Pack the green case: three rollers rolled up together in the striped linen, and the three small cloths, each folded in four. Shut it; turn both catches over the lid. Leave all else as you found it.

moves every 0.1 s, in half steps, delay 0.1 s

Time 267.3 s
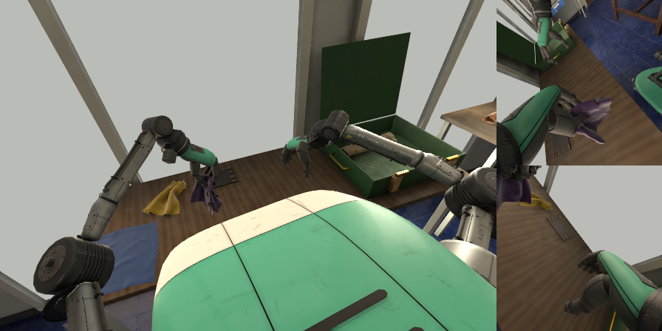C539 R534626401500600500434500575075t515501625i521592625m504592625r488592622l472594608e622596337 L463616378487599495407486466000t516455621i522439625m504441625r487446621l473444609e422597305

B505435499
B505433499
B506431499
B506429499
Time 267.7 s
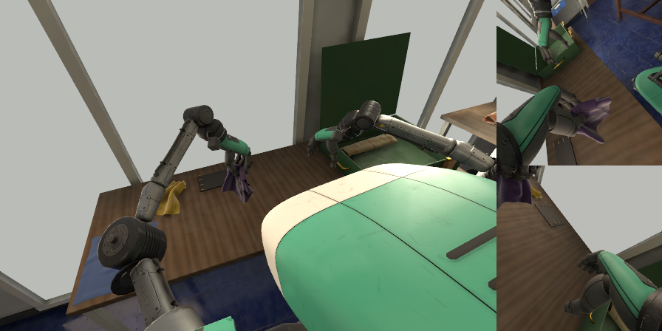C539 R558626411500600500434500576075t515501625i521592625m504592625r488592622l472594608e647596348 L488616389487599495407486466000t516455621i522439625m504441625r487446621l473444609e446597316

B506427500
B506427500
B506427499
B506426499
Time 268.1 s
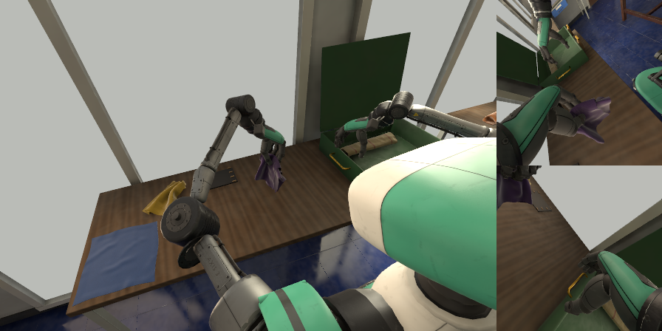C539 R582626421500600500435500576075t515501625i521592625m504592625r488592622l472594608e667596356 L511616399487599495407486467000t516455621i522439625m504441625r487446621l473444609e467597325

B505426499
B506428499
B506430499
B506431500
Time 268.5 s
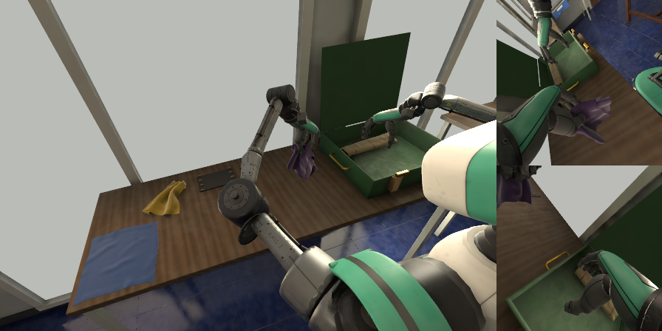C539 R613626434500600500435500576075t515501625i521592625m504592625r488592622l472594608e701596371 L543616412487599495407486467000t516455621i522439625m504441625r487446621l473444609e500597340

B505433500
B505436499
B505439499
B505442499
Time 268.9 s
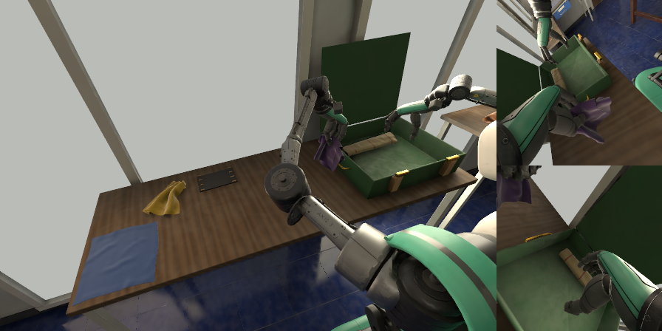C539 R638626445500600500435500576075t515501625i521592625m504592625r488592622l472594608e725596381 L567616423487599495407486467000t516455621i522439625m504441625r487446621l473444609e525597350

B504445500
B504449500
B504454500
B503459499
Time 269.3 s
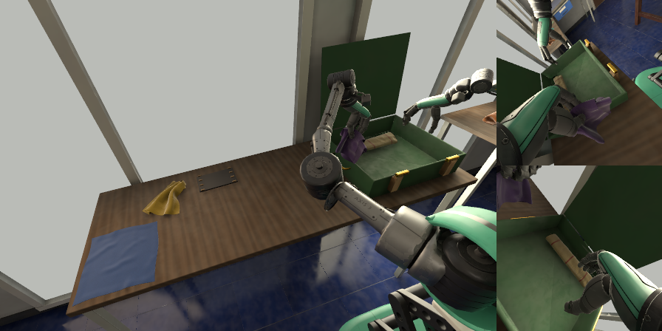C539 R655626452500600500435500576075t515501625i521592625m504592625r488592622l472594608e740596387 L585616431487599495407486467000t516455621i522439625m504441625r487446621l473444609e540597356

B502464499
B502469500
B503474500
B502479500
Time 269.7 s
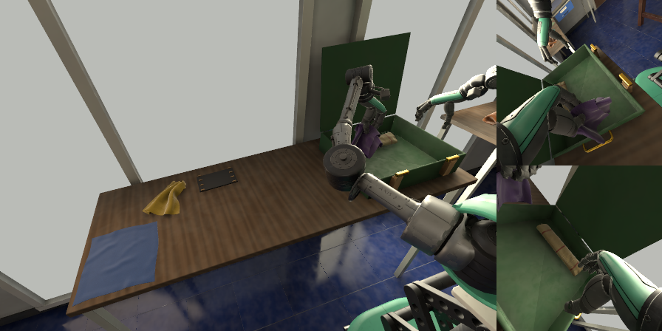C539 R671626459500600500435500576075t515501625i521592625m504592625r488592622l472594608e756596394 L600616437487599495407486467000t517455621i522439625m504441625r487446621l473444609e556597363

B501484499
B501490500
hold
hold
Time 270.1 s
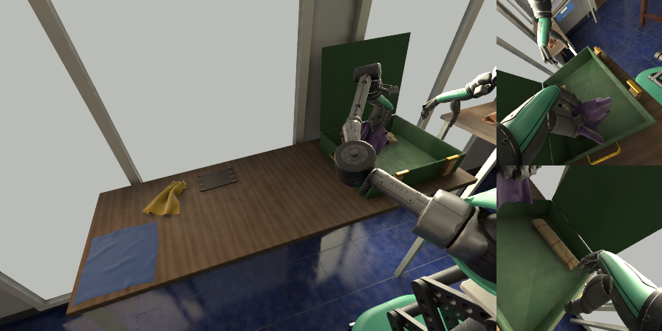C539 R676626461500600500435500576075t515501625i521592625m504592625r488592622l472594608e761596396 L606616439486599495407486467000t517455621i522439625m504441625r487446621l473444609e560597365

hold
hold
hold
hold
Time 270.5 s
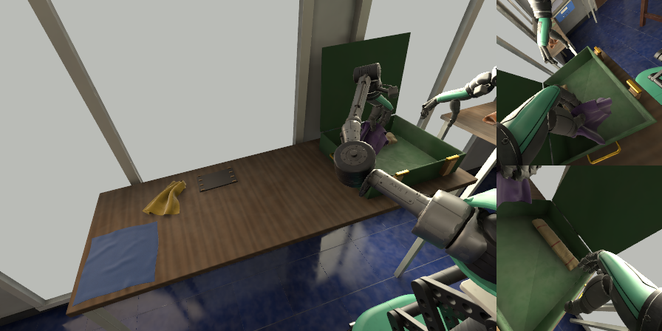C539 R676626461500600500435500576075t515501625i521592625m504592625r488592622l472594608e760596396 L605616439487599495407486467000t517455621i522439625m504441625r487446621l473444609e560597365

hold
hold
hold
hold
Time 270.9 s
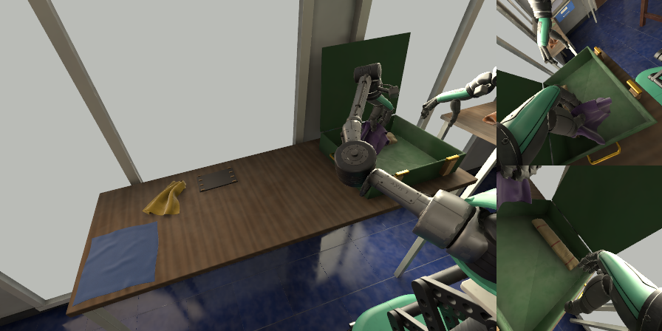C539 R676626461500600500435500576075t515501625i521592625m504592625r488592622l472594608e761596396 L605616439487599495407486467000t517455621i522439625m504441625r487446621l473444609e560597365

hold
hold
hold
hold
hold
